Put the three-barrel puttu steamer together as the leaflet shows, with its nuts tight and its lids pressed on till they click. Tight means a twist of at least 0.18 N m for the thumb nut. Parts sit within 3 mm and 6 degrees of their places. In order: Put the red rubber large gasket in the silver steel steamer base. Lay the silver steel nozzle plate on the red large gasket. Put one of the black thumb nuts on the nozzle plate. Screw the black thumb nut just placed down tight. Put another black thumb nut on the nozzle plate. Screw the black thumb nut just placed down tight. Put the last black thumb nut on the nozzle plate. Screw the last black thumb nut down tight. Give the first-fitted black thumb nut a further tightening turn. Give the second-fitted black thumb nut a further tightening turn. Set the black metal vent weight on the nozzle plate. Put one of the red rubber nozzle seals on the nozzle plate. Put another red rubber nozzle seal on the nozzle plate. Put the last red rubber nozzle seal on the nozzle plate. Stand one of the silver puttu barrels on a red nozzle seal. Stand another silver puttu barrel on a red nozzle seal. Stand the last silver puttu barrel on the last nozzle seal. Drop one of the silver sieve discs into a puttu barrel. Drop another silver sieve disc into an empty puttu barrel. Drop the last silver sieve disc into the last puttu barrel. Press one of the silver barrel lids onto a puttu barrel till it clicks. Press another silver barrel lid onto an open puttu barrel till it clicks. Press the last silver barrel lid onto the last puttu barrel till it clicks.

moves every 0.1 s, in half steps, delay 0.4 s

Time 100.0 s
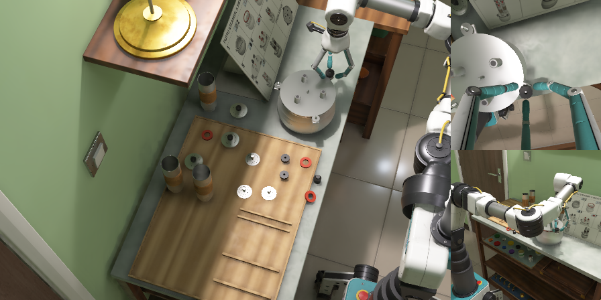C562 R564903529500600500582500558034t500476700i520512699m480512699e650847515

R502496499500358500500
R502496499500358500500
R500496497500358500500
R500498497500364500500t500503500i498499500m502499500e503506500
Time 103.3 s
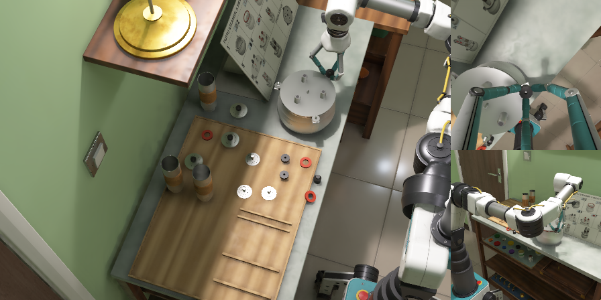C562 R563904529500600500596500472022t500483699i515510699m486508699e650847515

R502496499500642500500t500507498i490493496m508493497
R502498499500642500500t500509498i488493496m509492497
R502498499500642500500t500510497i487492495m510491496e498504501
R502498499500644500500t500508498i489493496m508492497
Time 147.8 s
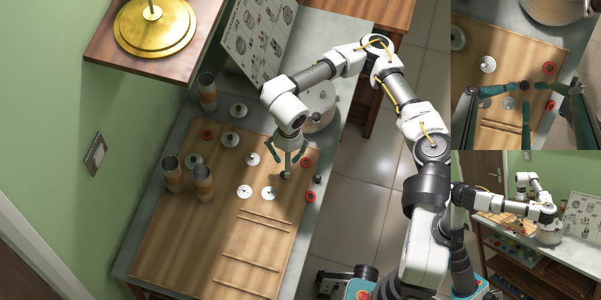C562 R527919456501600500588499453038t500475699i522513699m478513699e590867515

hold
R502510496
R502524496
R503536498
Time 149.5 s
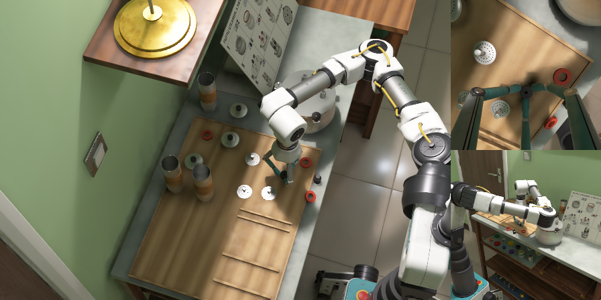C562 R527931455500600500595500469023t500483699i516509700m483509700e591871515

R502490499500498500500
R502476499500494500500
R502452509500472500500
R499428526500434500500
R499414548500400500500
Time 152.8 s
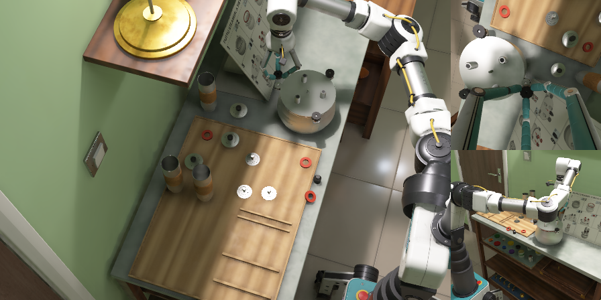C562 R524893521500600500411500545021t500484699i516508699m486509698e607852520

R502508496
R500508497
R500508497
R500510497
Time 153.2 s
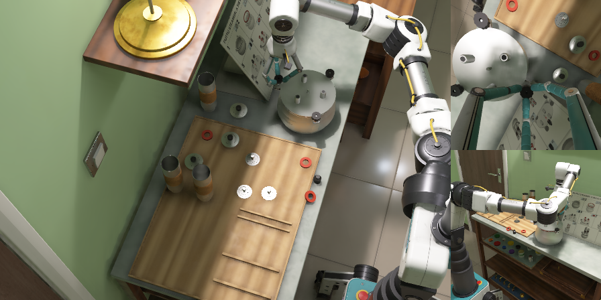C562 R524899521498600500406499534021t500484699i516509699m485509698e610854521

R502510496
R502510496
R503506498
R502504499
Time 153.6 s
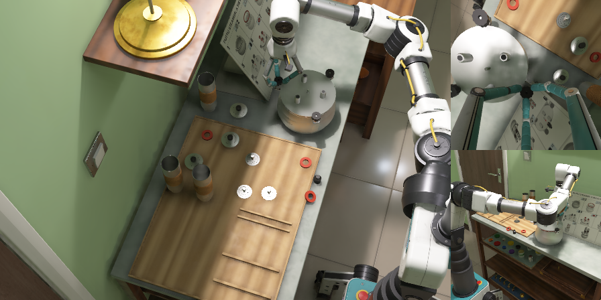C562 R524900521498600500405498532021t500484699i516509699m485509698e611854521

hold
hold
R502500496500546500500
R501500494500590500500
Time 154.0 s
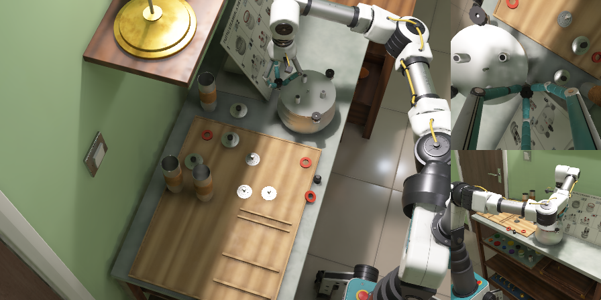C562 R524903521498600500405498533021t500484699i516509699m485509699e611854521

R501500494500626500500
R501500494500638500500e497498500
R499500496500642500500t501508498i484493495m512493496
R499500496500644500500
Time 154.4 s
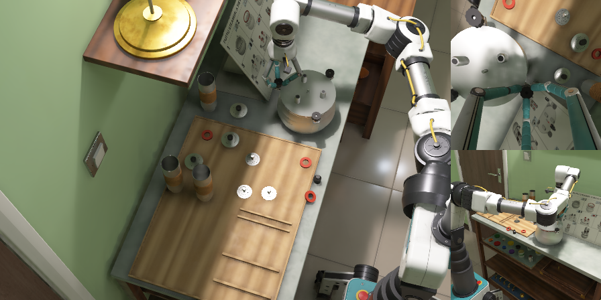C562 R524903521498600500410498543021t500485699i516509699m486510699e611854521

R499500496500644500500
R498500497500644500500
R498500497500644500500
R498500497500644500500
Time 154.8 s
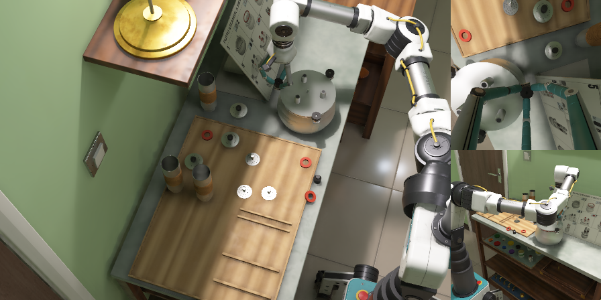C562 R524903520498600501465499594021t500484699i516509699m486510699e611854521

R499500498500644500500
R499500498500644500500
R500500500500644500500e490498500
R500500500500644497500
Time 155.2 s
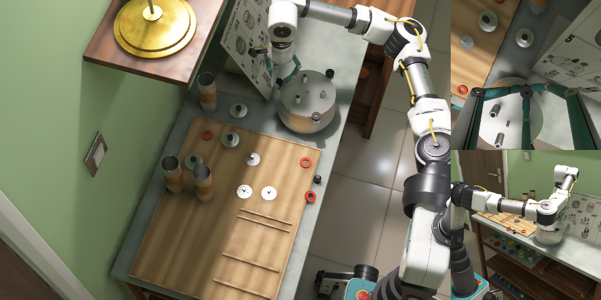C562 R524903520499600501545499589021t500485699i516509699m485509699e610855520

R500500500499644498500
R500500500500644500500
R502500499500644500500
R502500499502644499500
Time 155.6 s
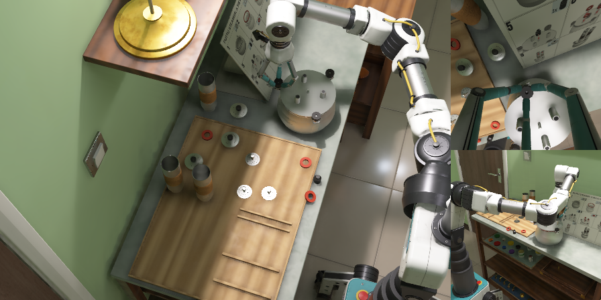C562 R523903520501600501596499528021t500485699i516509699m485509699e608856520

R502500499500644500500
R503500500500644500500t501508498i484494495m511493496
R504500499500642500500
R504500499499642498500
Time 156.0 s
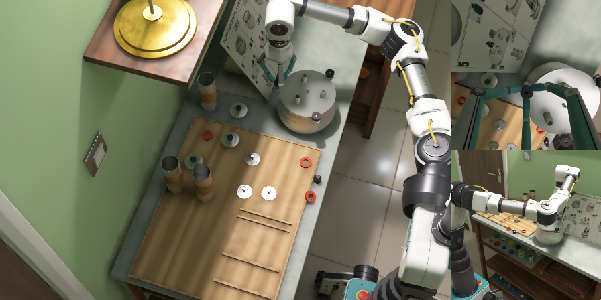C562 R523903521501600500581499441021t500484699i516509699m485509699e607856520

R503500498499644498500t501508498i484493495e503498500
R503500498499644498500
R503500498500644500500
R503500498500644500500
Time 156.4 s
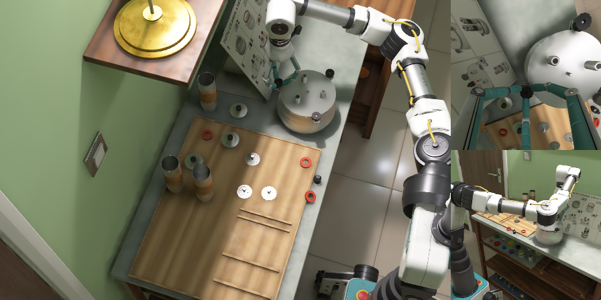C562 R523903521501600499523499403021t500484699i515509699m485509699e608856520

R505500496500644500500
R505500496500638500500t501507498i488495496m509496497
R502500496500608500500t500502499i496498499m503499499
Rt500499500i501500500m499500500
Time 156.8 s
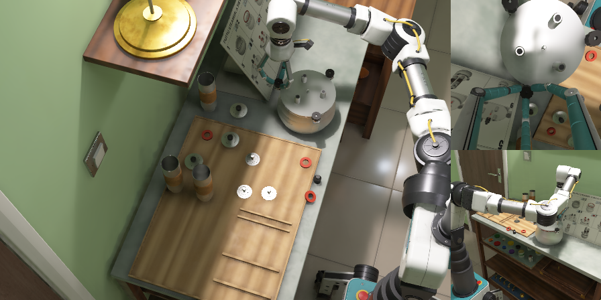C562 R524903521500600498445498417021t500484699i515509699m485508699e609856520

R500500497500490500500t500498500i501501500m499500500
R500500497503426500500t500498500i501501500m498500500
R500498497503382500500t500498500i501501500m498501500
R500496497503364500500t500496500i504502500m497503500
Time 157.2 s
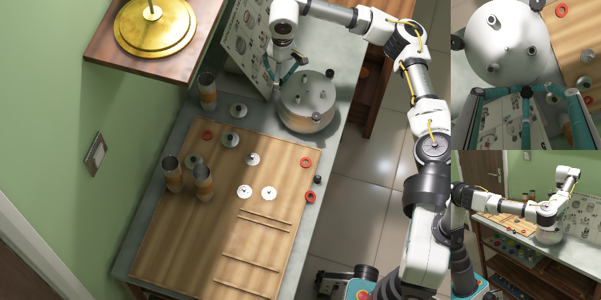C562 R524903521499600499403498474022t500484699i516509699m484509699e610857520

R500496497501360502500m498502500
R499496498501360502500t500497500i502501500
R499496498501358502500t500498500e503494500
R500496497503358500500
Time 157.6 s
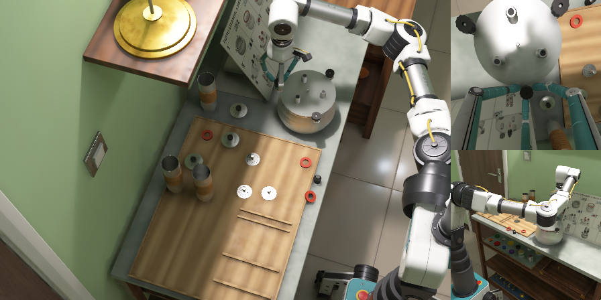C562 R524903521499600499421499439027t500481699i518511699m482510699e610857520

R499496496503358500500m499500500
R499498496503358500500
R499498496501358502500
R501498494501358502500
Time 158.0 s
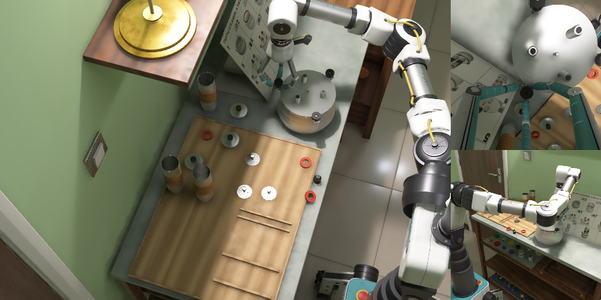C562 R523903521499600499489499401033t500477699i521512699m480511699e609857520

R501496494501358502500
R502496496500358500500
R502496496502358499500
R502498496502358499500
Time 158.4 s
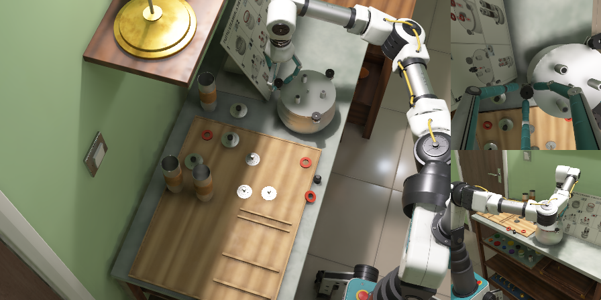C562 R523903521500600499565500424034t500477699i521512699m480511699e609856520

R502498496501358502500
R504498495500358500500
R504496495500358500500
R504496495500358500500e506494501
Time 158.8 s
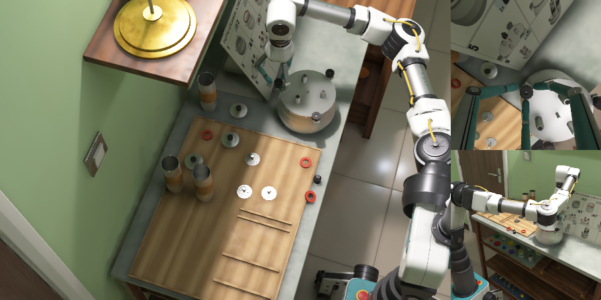C562 R523903521500600500600500495034t500477699i521512699m479511699e609856520

R502496496500358500500
R503498498500358500500
R504498499500358500500
R503498500500358500500
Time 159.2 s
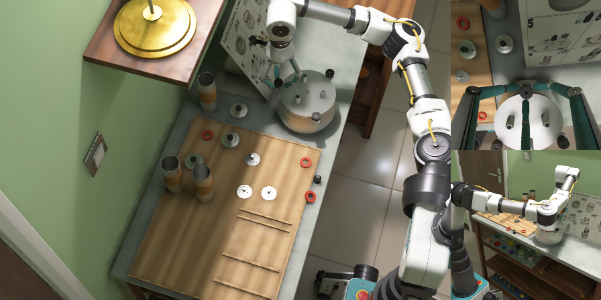C562 R524903520500600500572500570034t500477699i521512699m479511699e609856520

R503496500500358500500
R502496499500358500500
R502496499500358500500
R502496499500364500500t500502500i498499500m501500500
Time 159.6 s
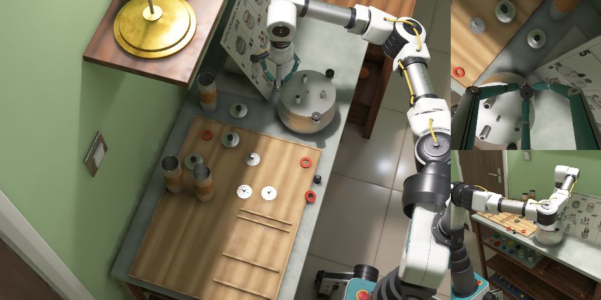C562 R524903520500600500499500600034t500477699i521512699m479511699e609855520

R502498499500394500500t500507500i493496500m506497500
R502498499500430500500t500510500i490494500m509495500
R502498496500464500500t500501500i497498499m502499500
Rt500503498i493495497m506497498
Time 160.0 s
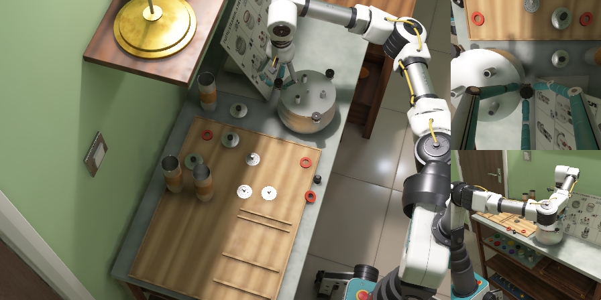C562 R524903521500600500420500560034t500477699i520512699m480511699e610855520

Rt500505498i492493496m508497497
Rt500503499i494495498m506497498
Rt500503499i493494497m507497498
Rt500504499i492494497
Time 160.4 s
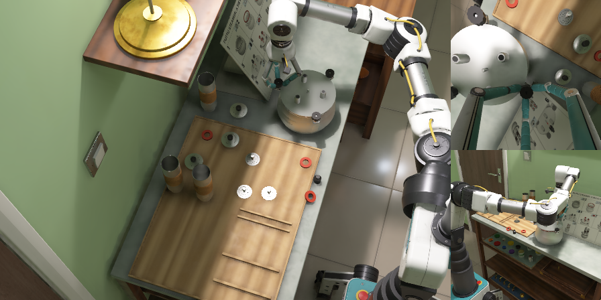C562 R524903521500600500405500532024t500482699i516511699m484509699e610855520

R502496496500524500500t500505498i490492496m510495496
R502496496500568500500t500506498i489492496m511494496
R502496496500608500500t500505498i490493496m509495496
R501496494500632500500t500506498i488493495m510494496e503496500
R501496494500638500500t500503499i491496497m506496498
R501496494500642500500t500504499i490495497
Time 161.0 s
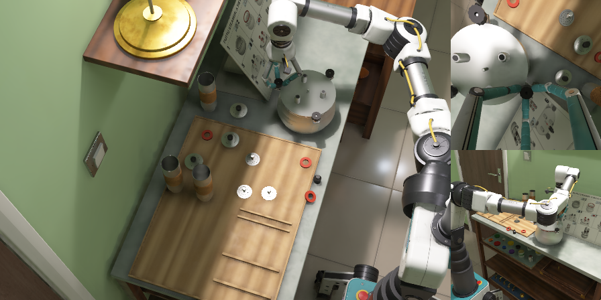C562 R524903521500600500408500538022t500484698i515510699m485509699e610855520

R499496496500642500500t500505499i489495497m508495498
R499496496500642500500t500506499i487494496m509494497
R499496496500642500500t500505499i489495496m508495497
R499496496500642500500t500506498i488494496m510494496
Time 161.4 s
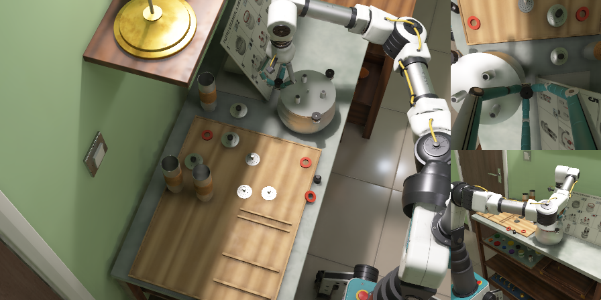C562 R524903521500600500448500585022t500484698i516510699m485509698e610855520

R500496497500642500500t500505498i489495496m509495497
R499496498500642500500t500506498i488494496m510494497
R499496498502642499500t500505499i489495496m508495497
R499496498502642499500t500504499i490496497m507496498
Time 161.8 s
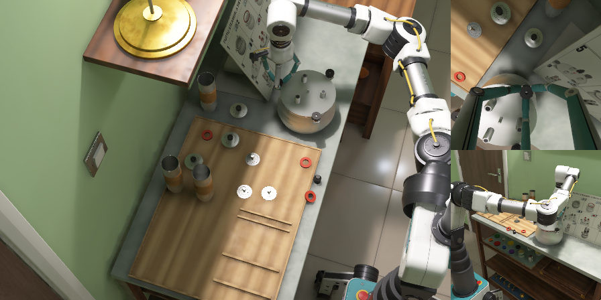C562 R524903520500600500526500597022t500484698i515510699m485508699e609855520

R499496498502642499500t500505499i489495497m509495497
R500496500500644500500t500506498i488494496m511494496
R502496499501644502500e506496501
R502496499501642502500i487493495
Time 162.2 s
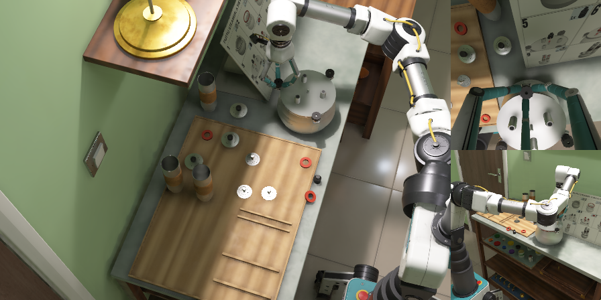C562 R523903520500600499592500538022t500484698i515510699m484508699e608856520

R502496499500642500500t500506498
R502496499500642500500
R502496499500642500500t500504499i489495496m509495497
R502496499502642499500t500503499i490496496m507496497
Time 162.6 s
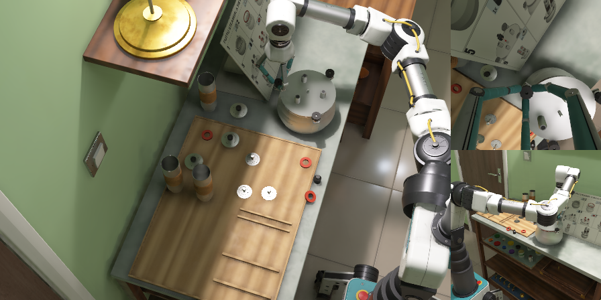C562 R523903521500600499595500468021t500484698i515510699m484508699e609856520

R504496499500642500500t500504499i489495496m509495497
R504496499500644500500t500503499i490495497m507496498
R504496499500644500500t500505498i488495496m509495497
R503496498500642500500t500503499i490496497m507496498
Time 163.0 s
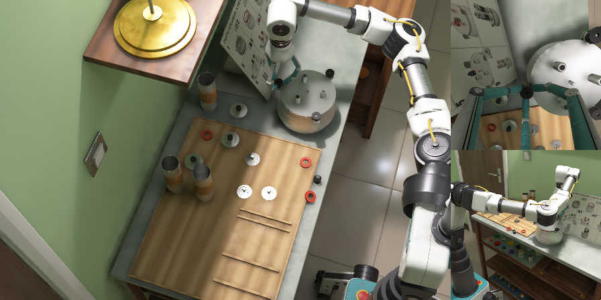C562 R523903521500600500542500409021t500484698i515510699m485508699e609856520

R503496498500642500500t500504499i488495496m509495497
R503496498500642500500t500505498i487494495m511494496e503498500
R503496498500622500500t500503499i493497498m505497498
R502496496500588500500t500500499i500500501m499500500
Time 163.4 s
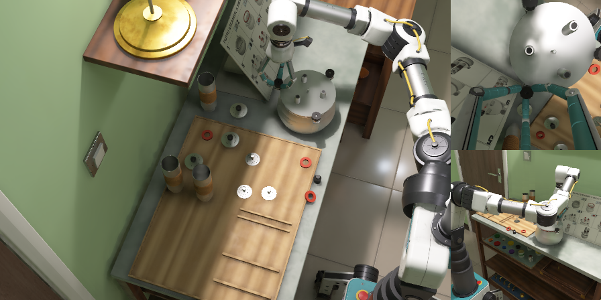C562 R524903521500600500462500407022t500484698i515511699m484509699e609857520

R502496496500526500500t500499500i501501500m499501500
R502496496500456500500t500498500i501501500m498501500
R500498497500400500500t500498500i501501499m498501500
R500498497500370500500t500498500i502501499m498501500
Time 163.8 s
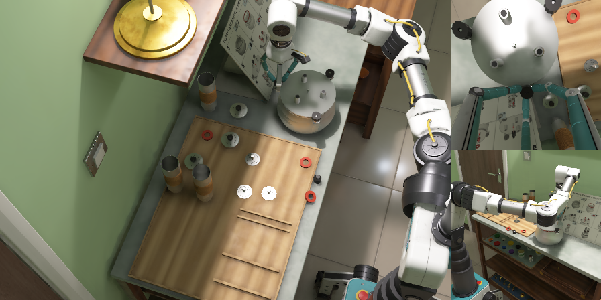C562 R524903521500600500407500462022t500484698i515511699m485509698e609857520

R499498498500360500500i501501500
R500496497500358500500t500499500m499501500
R500496497500358500500t500497501i501500500m499501500
R499496496500358500500t500497501i502499500m498501500
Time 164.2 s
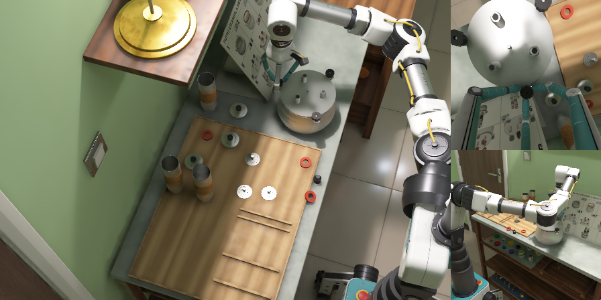C562 R524903521500600500410500456027t500482698i517512699m482510699e609857520

R499498496500358500500t500497501
R499498496500358500500t500498501m499501501
R499498496501358502500
R501496494501358502500
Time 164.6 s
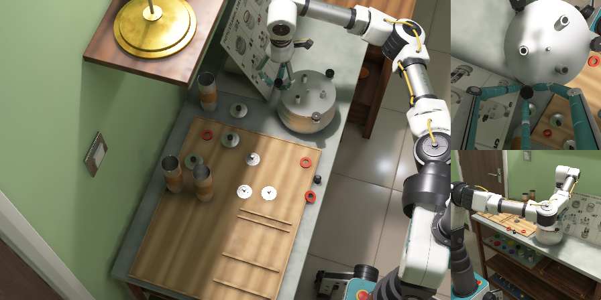C562 R524903521500600500470500405030t500480698i519513699m481511699e609857520

R501496494501358502500e506492501
R502496496500358500500
R502496496500358500500
R502496496500358500500
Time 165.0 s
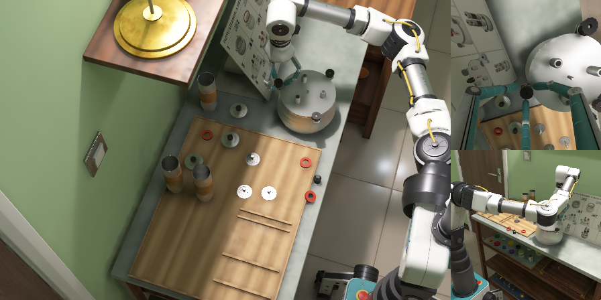C562 R523903521500600500549500413034t500476699i520512699m479512700e608857520

R502498496500358500500
R502496496500358500500
R504496495500358500500
R505496496500358500500
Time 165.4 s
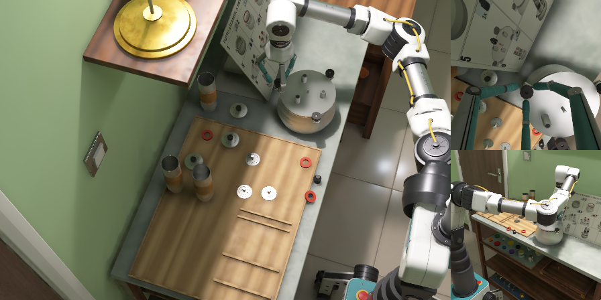C562 R523903521500600500597500476034t500476699i520512699m479512700e609855520

R505498496500358500500
R503498498500358500500
R503498498500358500500
R502496499500358500500
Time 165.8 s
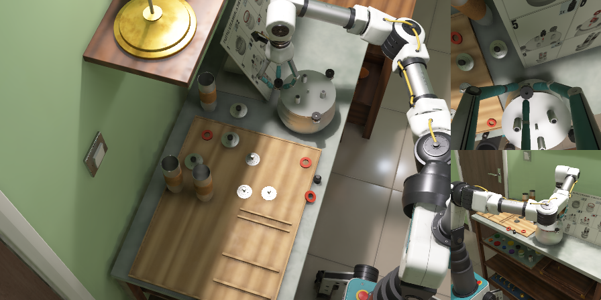C562 R523903520500600500584500554034t500476699i520512699m479512700e609855520

R503496498500358500500
R502496499500358500500
R502498499500358500500
R503498500500358500500e506494501
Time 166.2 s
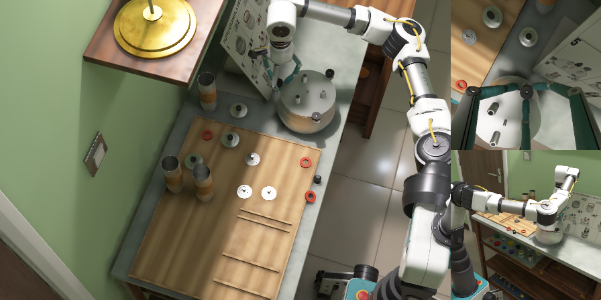C562 R524903520501600500518500598034t500476699i520512699m479512700e609855520

R503498500500378500500t500505500i496498501m505497500
R502496499500412500500t500511500i491495501m510494500
R500496497500448500500t500502500i498499500m503498499
Rt500504498i494496497m506496497
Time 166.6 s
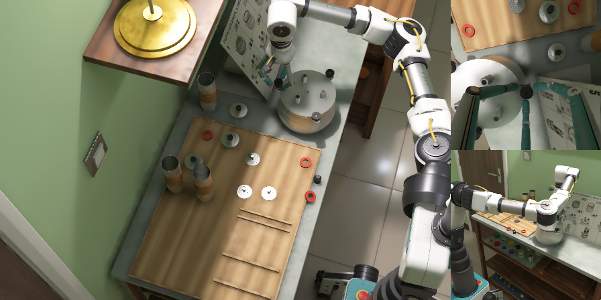C562 R524903520500600501441500581034t500476699i520512699m479512700e609855520

Rt500507497i489492495m512495495
Ri489493496m511494496
Ri489493496
Rt500506498m511494496
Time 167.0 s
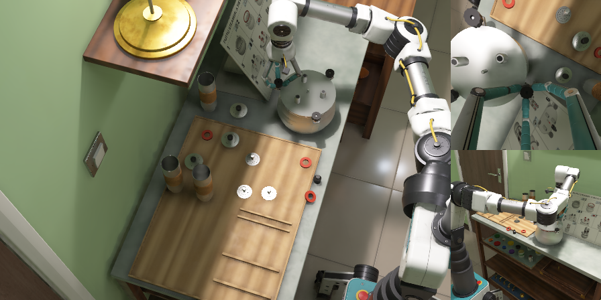C562 R524903521500600500406500533025t500482700i517511700m483509700e610854520

Ri490492496
hold
hold
R504496495
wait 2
R504496495500544500500t500507498i488491496m513493496
R504496495500590500500
R502496493500626500500
R502496493500638500500t500506498i487492495m512492495
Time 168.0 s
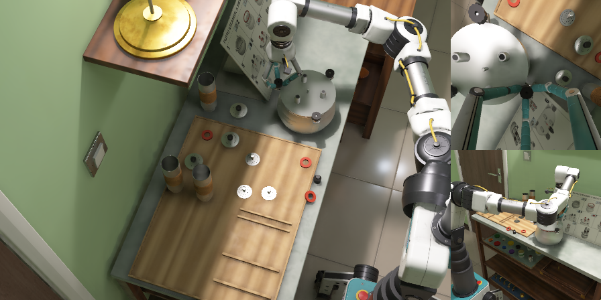C562 R524903521500600501405500532022t500484698i516511699m485508699e610854520

R501496494500642500500
R501496494500644500500
R501496494500644500500i486493495m511492496
R501496494500644500500
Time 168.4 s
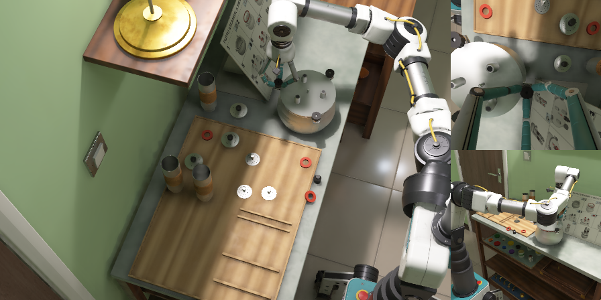C562 R524903521500600500431500572022t500484698i517510699m486509699e610855520

R499496496500642500500e500498500
R499496496500642500500
R499496496500642500500i485495495m510492496
R499496498500642500500
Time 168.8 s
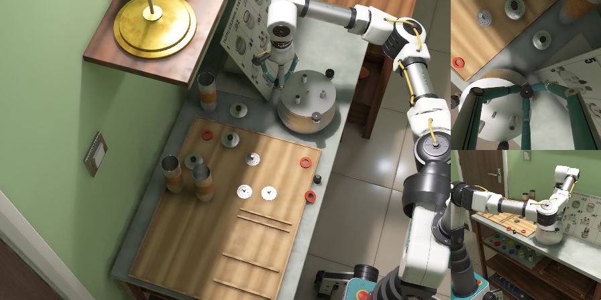C562 R524904520500600500505500600021t500484698i517510699m486509699e609855520

R499496498500642500500
R500496497502642499500
R500496497502642499500t500503499i492496497m507495497
R502496499502642499500t500504499i491496497m508495497
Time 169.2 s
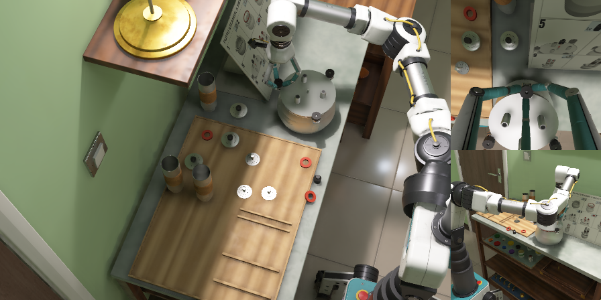C562 R524904520500600499576500565022t500484698i516510699m485508699e609855520

R502496499501644502500t500504499i492496497m507496497
R502496499501644502500t500505499i491497497m508495497
R503496500500642500500t500504499e506498501
R503496500500642500500t500505498
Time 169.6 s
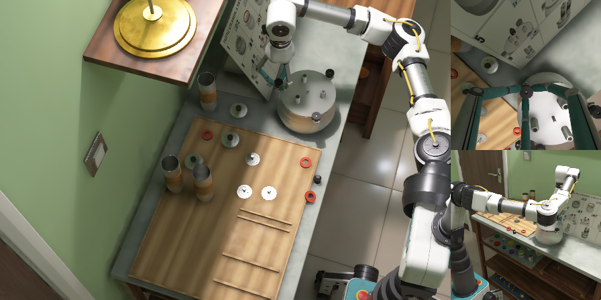C562 R524904520500600499599500489022t500483698i516510699m485508699e609856520

R503496500500642500500t500504499i492497498
R504496499500642500500t500505498i492496497m509495497
R504496499500642500500t500506499i490495497m510494497
R504496499499644498500t500507498i489494496m512493496
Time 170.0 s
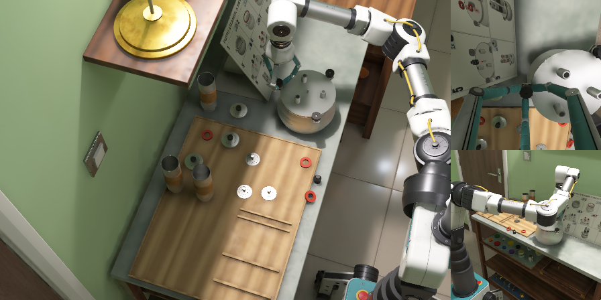C562 R523904521500600500560500420022t500483698i515510699m484508699e609856520

R505496496499644498500i488494496m513493495
R505496496500642500500i488493496
R505496496500642500500m513492495
R505496496500636500500t500505499i491495497m510494497
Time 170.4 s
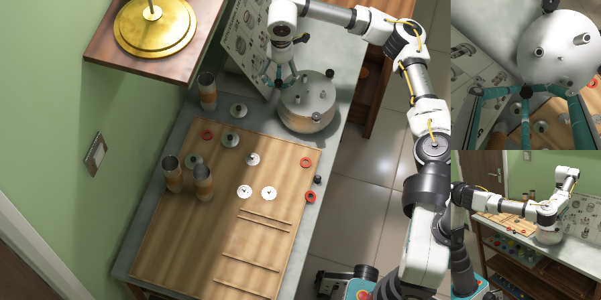C562 R524904521499600500472500404022t500484698i515511699m484508699e610856520

R505496496500606500500t500502499i497498499m503498499
R505496496500562500500t500499500i501500500m499500500
R502496496500490500500t500498500i501501500m499500500e503494500
R500496497500426500500t500498500i501501500m499500500
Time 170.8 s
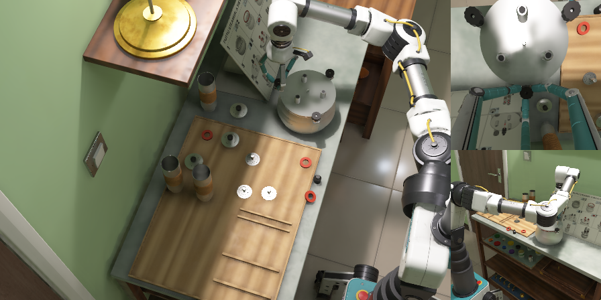C562 R524904521499600500416500445022t500484698i515511699m484508699e610857520

R500496497500382500500t500497500i502501500m498500500
R500496497500364500500m498501500
R500498497500358500500t500498501m498501500
R500498497500358500500t500497501i501500500m499502500
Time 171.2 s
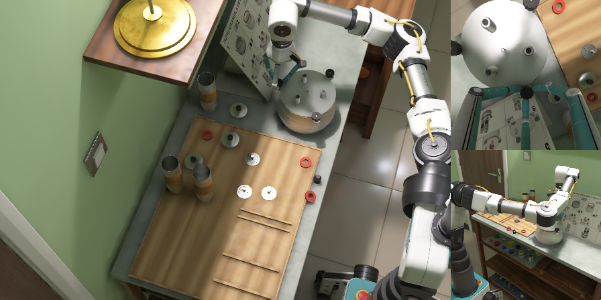C562 R524904521500600500404500470026t500483698i517512699m482509699e610857520

R499498496500358500500t500497501i502500500m499502500
R499496496500358500500
R499496496501358502500
R499496496501358502500t500499500i501499500
